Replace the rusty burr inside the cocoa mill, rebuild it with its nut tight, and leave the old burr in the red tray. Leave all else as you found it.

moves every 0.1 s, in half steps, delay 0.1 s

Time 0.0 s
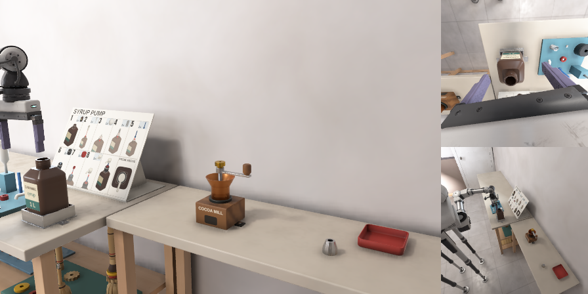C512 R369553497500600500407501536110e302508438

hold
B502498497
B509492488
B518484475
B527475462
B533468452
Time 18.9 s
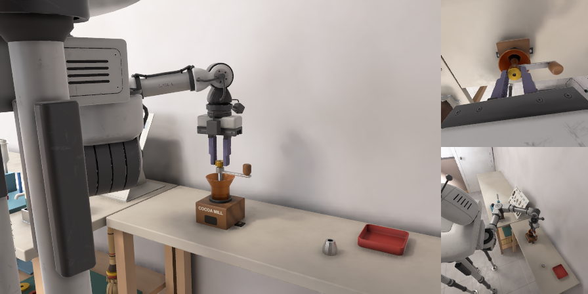C512 R499565499500600500597500476027e414518474

R499498502502382501500e496470492
R499498502502384501500
R499498502500384500500e499468492
R499498502500384500500
R499498502502382501500e500466490
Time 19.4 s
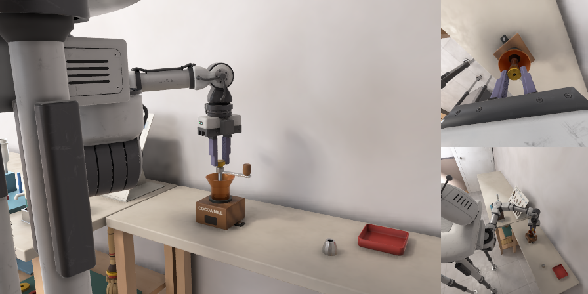C512 R499565499500600499569500572027e414511472

R500498500502382501500
R498498499502384501500e503466490
R498498499500384500500e500480493
R497498500500384500500e500494497
R498498499502384501500
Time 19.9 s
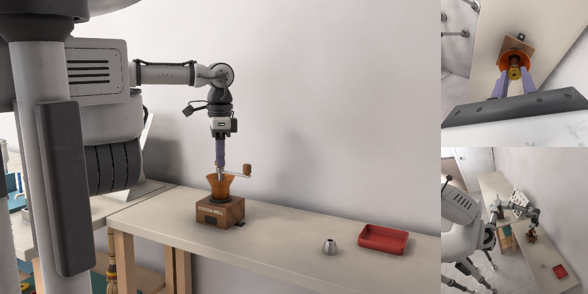C512 R499565499500600499472501596027e414505470

R498498499502384501500e499504502
R498498499500384500500
R498498499500384500500
R498498499500384500500e500502500
R498498499500382500500
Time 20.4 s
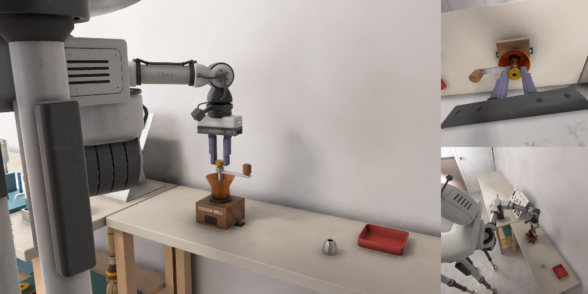C512 R499565499500600500403500524027e414505470

R498498499500382500500e499504502
R498498499500384500500e499504502
R500498500500384500500
R500498500500384500500e502502501
R500498500502384501500
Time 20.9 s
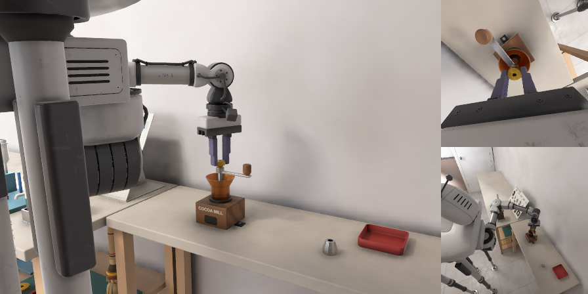C512 R499565499500600499431499427027e414505470

R500498500503392500500
R500498500501430498500
R500498500500472500500
hold
hold
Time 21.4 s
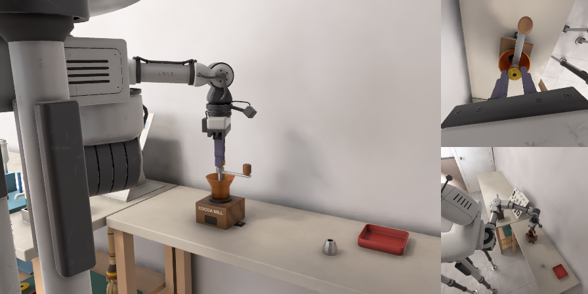C512 R499565499500600500487500401027e414503469

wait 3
R500496500
hold
hold
R500496500500502500510
R500496500500506500500
R500496500500516500500
R501498498500532500500
R500502500500566500500
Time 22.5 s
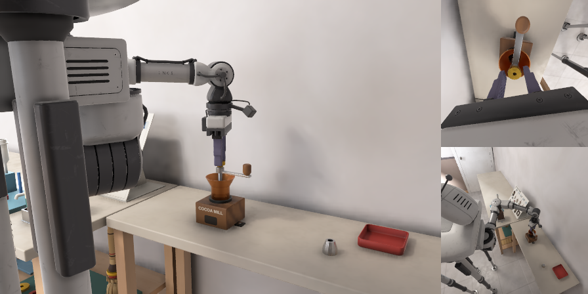C512 R499564499500600500475500403037e414504470

R500502500500598500500e498528509
R500502500500612500500
R498500499500616500500
R498500499499616502500e501528508
R500500500499616502500
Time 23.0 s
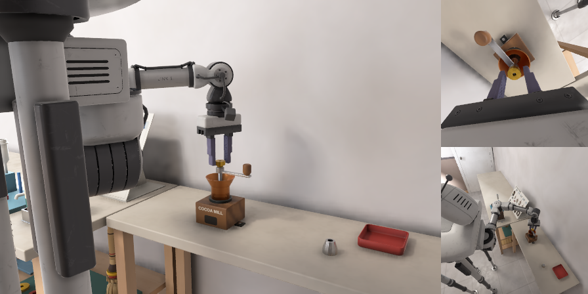C512 R499564499500600500406500465037e413512472

R500500500500616500500e502524507
R500500500500616500500
R500500500502616501500e501522506
R500502500500616500500
R500500500500616500500e504520505
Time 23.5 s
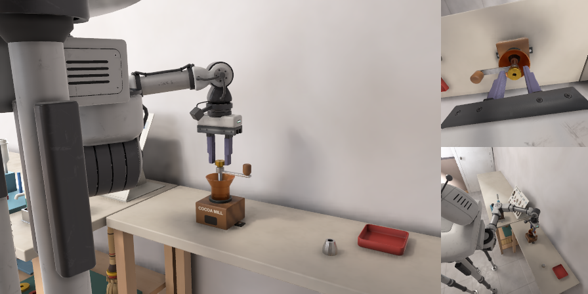C512 R499564499500600500423500564037e414519474

R500500500499616502500
R500500500502616501500e504496501
R500500500500616500500e498484496
R500498500500616500500e497492498
R500500500500616500500
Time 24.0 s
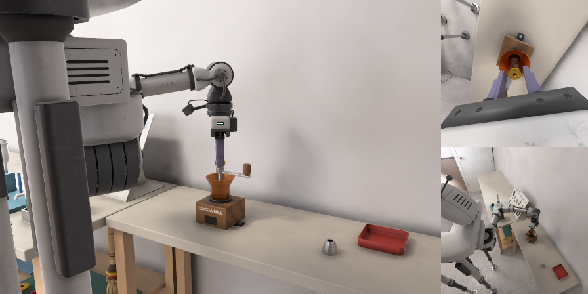C512 R499564499500600500517500599037e414520474

R500502500500616500500e503508502
R500502500499616502500e500486497
R500498500500616500500e500486497
R500498500500616500500
R500500500500616500500e499510502
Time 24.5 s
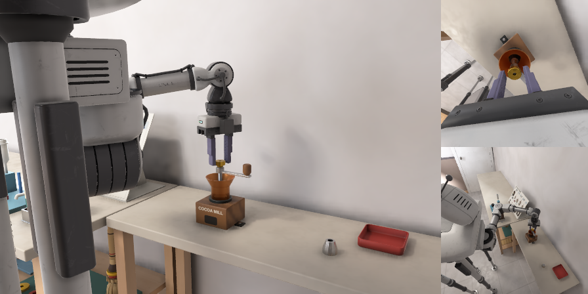C512 R499564499500600500594500535037e414520474

R500502500500618500500e500488497
R500500500500618500500e500486497
R500500500500616500500
R500500500500616500500e502518504
R500500500500608500500
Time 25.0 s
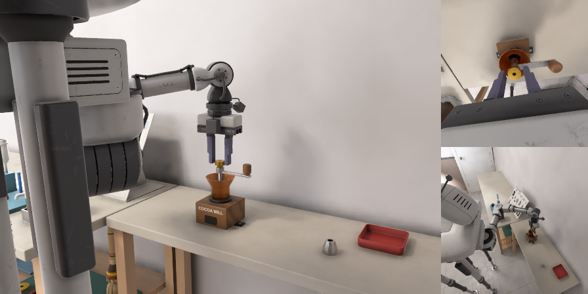C512 R499564499500600500577500436037e414521474

R500498500500570500500
R500500500
hold
R500500500500500500500
R500500500
R500500500500500500463
R500500500500498500500
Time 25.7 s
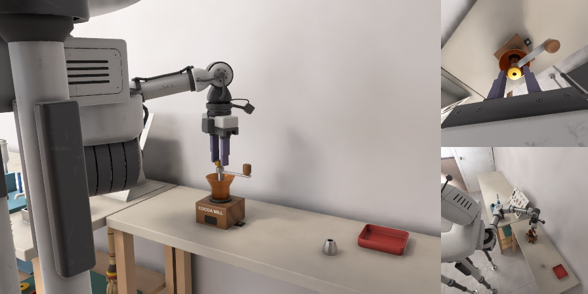C512 R499564499500600500554500416037e414523475

R500500500500494500500
R500500500500482500500
R500500500500466500500e497490498
R500500500500434500500
R500500500500404500500e498480496
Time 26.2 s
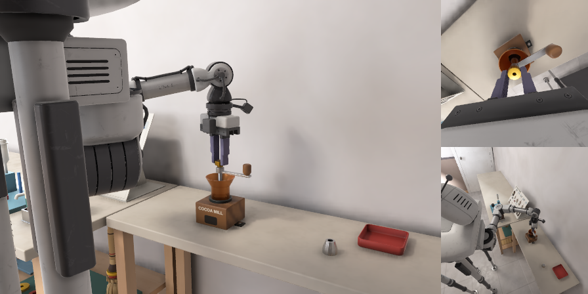C512 R499564499500600500574500433026e414522474

R500500500500388500500
R500500500500384500500e499474494
R500500500500384500500
R500500500500384500500e498474493
R500500500500384500500
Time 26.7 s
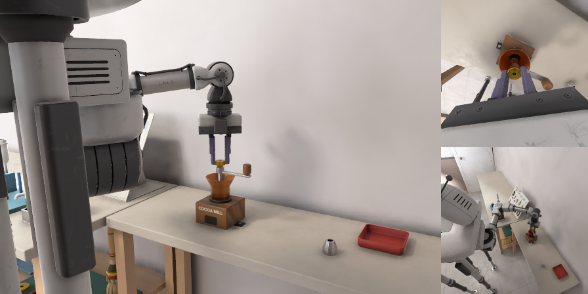C512 R499564499500600499596500529026e414516473

R499500502500384500500e500470493
R500500500500384500500
R500500500502384501500e497468490
R500500500502384501500
R498500499502384501500e500468490
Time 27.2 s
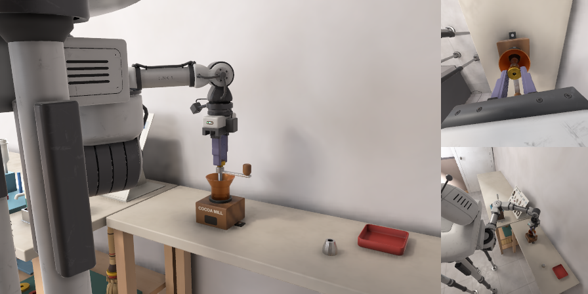C512 R500564499500600499523501597026e414509471

R498500499500384500500e501464488
R498500499500384500500e498490496
R498500499502384501500
R498500499502384501500
R498500499500384500500e500502500
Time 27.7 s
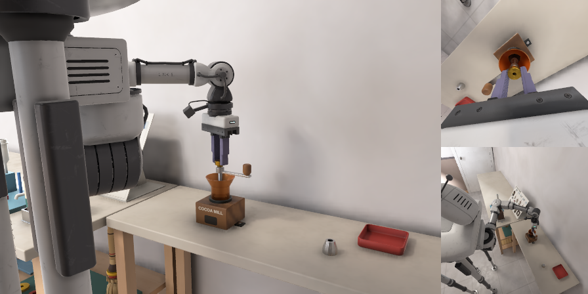C512 R499564499500600500428500569026e414504470

R498500499500384500500
R498500499500384500500e499506502
R498500499500384500500e500506503
R500500497500384500500
R500500497500384500500e501496498
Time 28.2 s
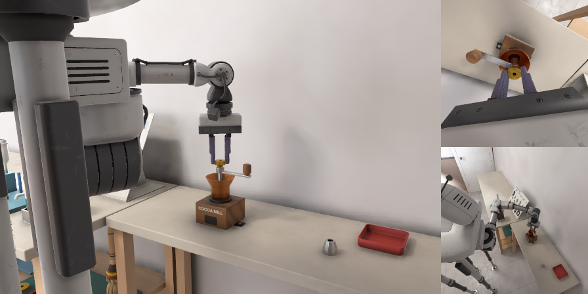C512 R499564499500600500404500472026e414505470

R501500498500384500500e500502500
R501500498500384500500
R501500498500384500500
R501500498501392498500e504466488
R500500500501430498500
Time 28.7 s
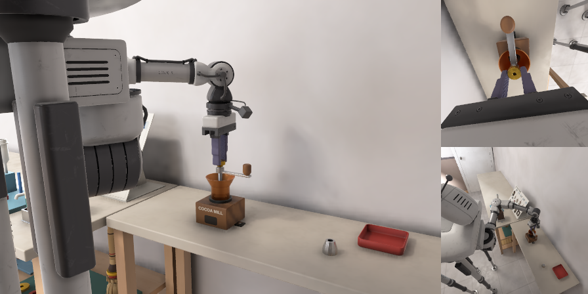C512 R499564499500600500474500403026e414501469

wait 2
R501500498500500500500
hold
R501500498500500500511
R501500498500502500500
R501500498500508500500
R501500498500518500500
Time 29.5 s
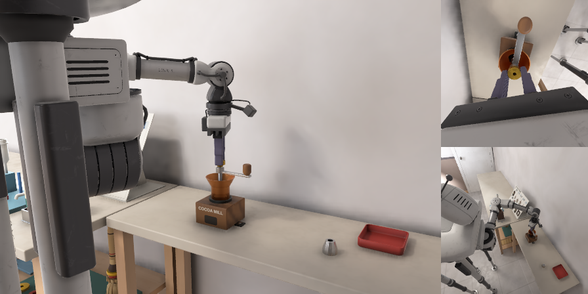C512 R499564499500600500485500401026e415500468

R500500500500532500500
R499500502500566500500
R499500502500596500500e495528509
R500500500500612500500
R501500498502616501500e500530510
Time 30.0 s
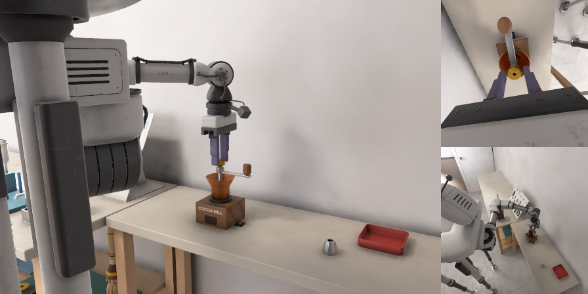C512 R499564499500600500436500423037e414506470

R500502500500616500500
R500500500499616502500e498528509
R500500500499616502500
R500500500500616500500e504524508
R500502500500614500500
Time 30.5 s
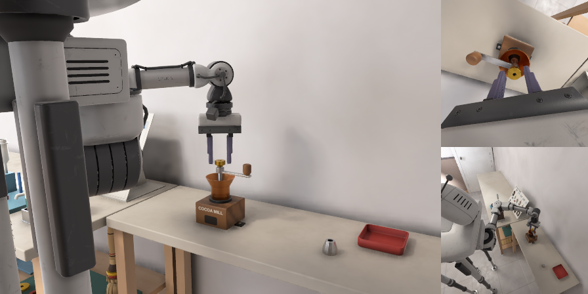C512 R499564499500600499402500518037e414514473

R499500502502614501500e501522506
R500500500500616500500
R500500500500616500500e504520505
R500502500500616500500
R500500500500616500500e506516505
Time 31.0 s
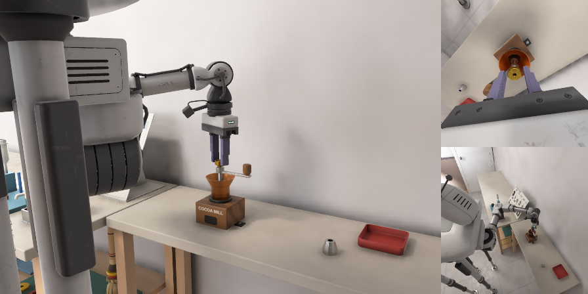C512 R499564499500600500465500594037e414520474

R500500500499616502500e501488498
R500500500502616501500e500484497
R500500500500616500500e500500500
R500500500500614500500
R500500500500614500500e500500500
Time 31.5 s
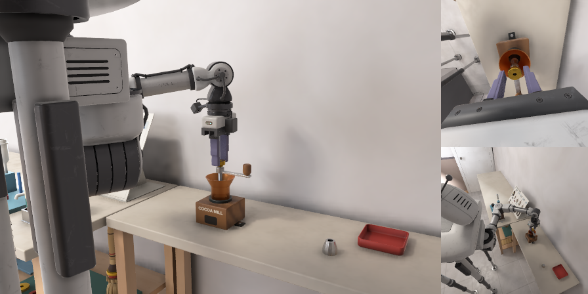C512 R499564499500600500563500577037e414521474

R500500500500616500500e498482496
R500500500500616500500
R500502500500616500500e500516503
R500502500500616500500e498498499
R500500500500616500500e498482496
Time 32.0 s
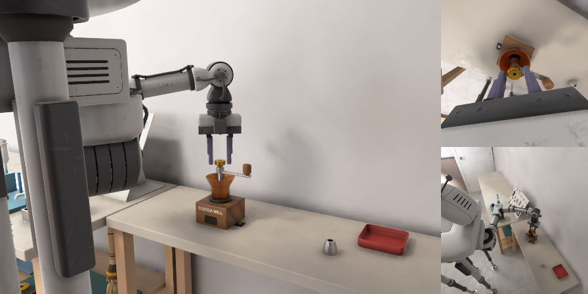C512 R499564499500600500599500484037e414520474

R500498500500616500500
R500500500499608502500e500512503
R500502500500570500500
R500500500
R500500500500504500500
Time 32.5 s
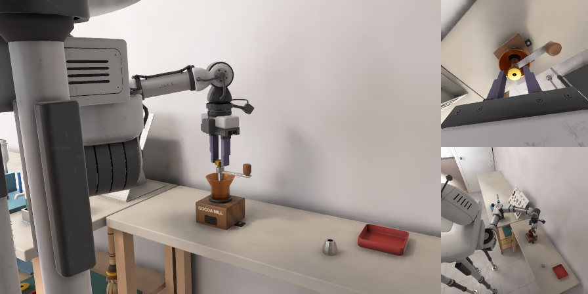C512 R499564499500600500555500417037e414521474

hold
R500500500500498500463
hold
R500498500500494500500
R500500500500484500500
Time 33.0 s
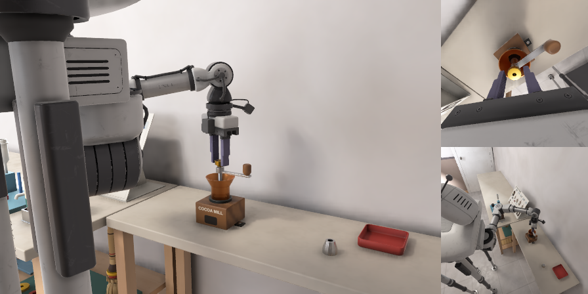C512 R499564499500600500556500417037e414521474

R500500500500468500500
R500500500500434500500e500484497
R500500500500404500500
R500500500500388500500e499474494
R500500500500384500500
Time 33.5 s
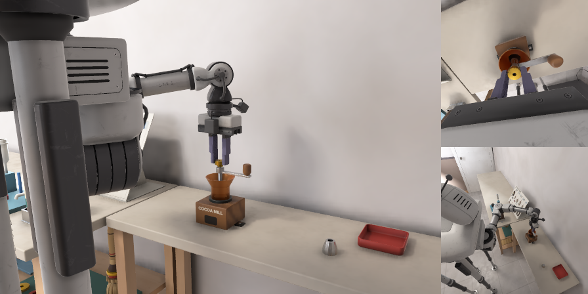C512 R499564499500600500591500458027e414517474

R500498500502384501500e498472493
R500498500500384500500e499468492
R500498500500384500500
R500498500502384501500e503468492
R500498500502384501500
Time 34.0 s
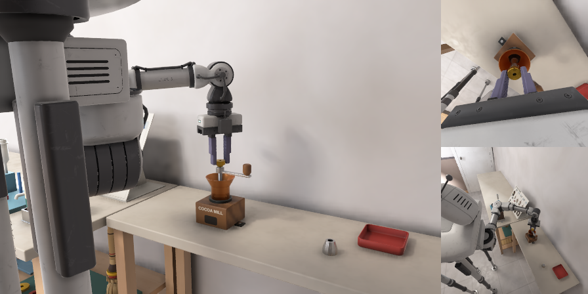C512 R499564499500600499582500558027e414510472

R500498500500384500500e500468490
R500496500501384498500
R500496500500384500500e500480493
R498496499500384500500e501496498
R498496499502384501500
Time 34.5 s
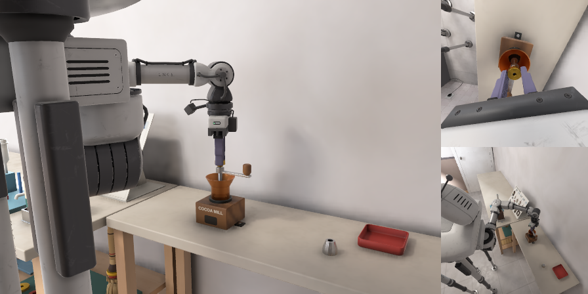C512 R499564499500600499491501600027e414505470

R498496499500384500500e499504502
R498496499500384500500
R498494499500384500500
R498494499500384500500e500500500
R498494499502384501500
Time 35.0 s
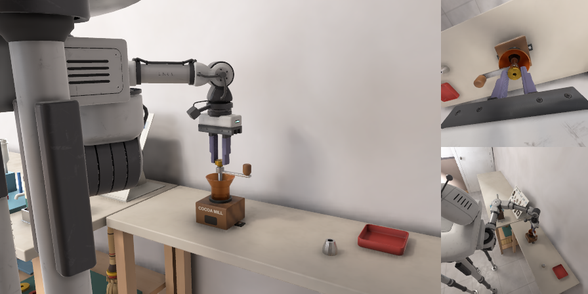C512 R499564499500600500409500542027e414504470

R498494499500384500500e500502500
R498494499500384500500e500502500
R501494498500384500500
R501494498501384498500e500500500
R500498500500384500500
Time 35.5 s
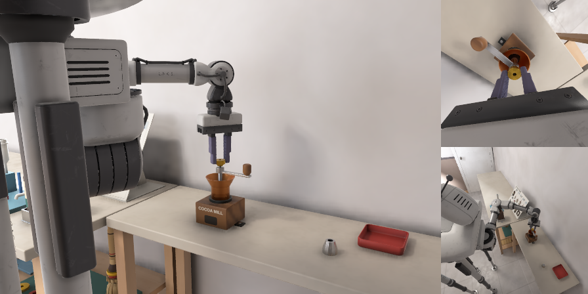C512 R499563499500600500418500443027e414504470

R500500500500384500500
R500498500500392500500
R498498499500430500500
R500500500500472500500
R500500500
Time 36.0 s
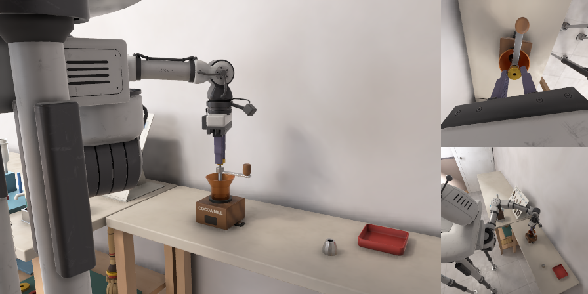C512 R499563499500600499487499401027e415501469

hold
R500496500
R500488500
R500476503500502500500
R496462512500512500500
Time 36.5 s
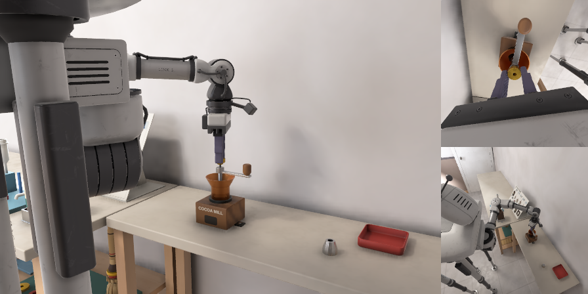C512 R499561499500600500487500401027e415500468

R492458527500524500500
R485468549500542500500
R480486568500560500500e506520512
R478500574500570500500e506526515
R480508568502570501500e506530515
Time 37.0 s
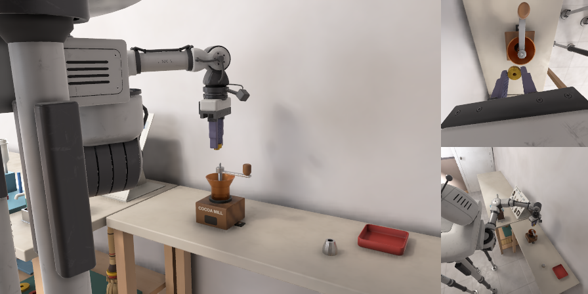C512 R496554511500600500453500412027e416503470

R482518559502570501500e508534516
R484526553500572500500e511532516
R485536546500572500500e503536512
R487546540502572501500e503538512
R490554533502572501500e501542511
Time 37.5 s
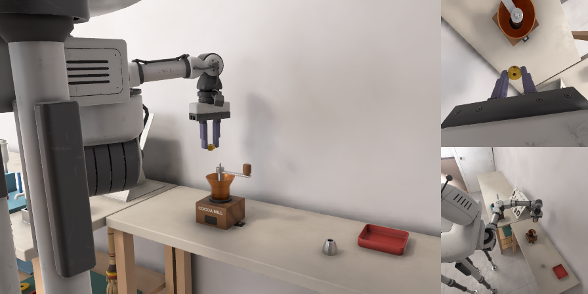C512 R491561525500600500410500457027e418513474

R493562525500570500500e503538510
R495572519500570500500
R496578515500568500500
R497590508500554500500
R498598503500538500500e493550502
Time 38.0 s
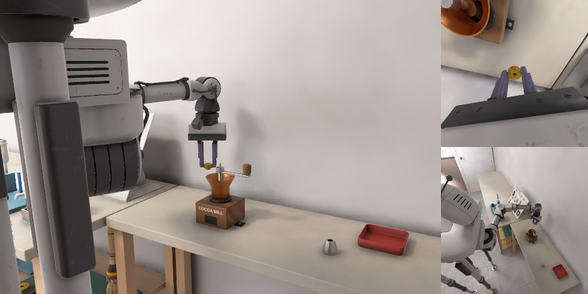C512 R490579531500600500402500518027e418525477

R499596502500520500500e499542502
R502580501
R500558500
R500530500
R498514499
